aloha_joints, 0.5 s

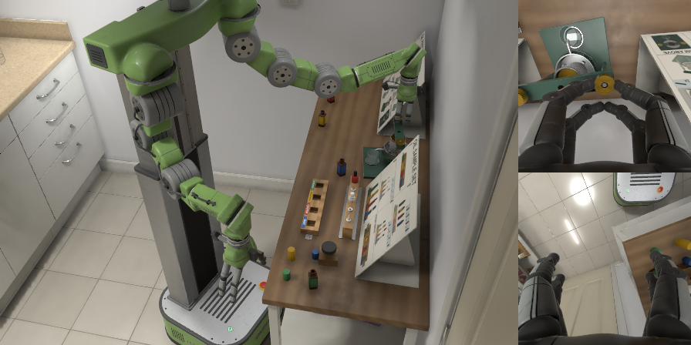R joints 20 -30 74 70 117 151 7, 414 -319 172, 0 0 -100, 0 100 0, 126, tips 18 -74 147, 18 74 147, -18 74 147, -18 -74 147. L joints 43 45 8 53 131 133 13, 508 593 176, 0 0 -100, -25 97 0, 23, tips 18 19 146, 18 -20 147, -18 -7 142, -18 7 142. Torso joints 807. Base. Camera 1014 -1020 1350, -45 61 -66, 83 55 -6
[0.749, 0.792, 0.134, 0.916, 2.285, 2.329, 0.219, 0.18, 0.018, 0.019, 0.146, 0.018, -0.020, 0.147, -0.018, -0.007, 0.142, -0.018, 0.007, 0.142, 0.355, -0.519, 1.292, 1.219, 2.044, 2.642, 0.117, 1.00, 0.018, -0.074, 0.147, 0.018, 0.074, 0.147, -0.018, 0.074, 0.147, -0.018, -0.074, 0.147, 0.807, 0.000, 0.000, 0.000]

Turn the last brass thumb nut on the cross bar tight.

[0.735, 0.698, 0.187, 1.010, 2.222, 2.422, -0.932, 0.06, 0.018, 0.007, 0.142, 0.018, -0.003, 0.140, -0.018, -0.004, 0.141, -0.018, 0.005, 0.141, 0.354, -0.521, 1.293, 1.221, 2.043, 2.642, 0.118, 1.00, 0.018, -0.074, 0.147, 0.018, 0.074, 0.147, -0.018, 0.074, 0.147, -0.018, -0.074, 0.147, 0.807, 0.000, 0.000, 0.000]
